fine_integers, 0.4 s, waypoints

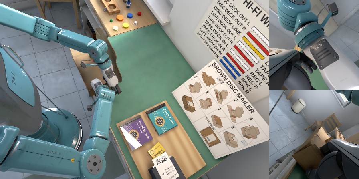R 414 -57 811, 17 7 -98, -2 100 7, 14, tips 15 35 123, 21 63 125, 4 64 126. L 470 -92 870, 10 -2 -100, -17 99 -4, 59, tips 13 -8 124, 21 -82 125, 4 -82 125. Base. Camera 289 -439 1660, 32 32 -89, 87 -47 14
41364,-5730,81123,-255,29664,1035,1352,1547,3527,12318,2060,6320,12530,432,6438,12583,46962,-9178,86990,-2602,30367,-437,5928,1341,-753,12425,2126,-8166,12544,414,-8196,12529,0,0,0

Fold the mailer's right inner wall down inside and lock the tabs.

41438,-5760,81051,-254,29677,1015,1344,1565,3557,12285,2060,6241,12474,435,6447,12580,47002,-8468,86921,-2599,30398,-672,5892,1596,-882,12493,2114,-8251,12544,415,-8212,12531,-6,-5,1
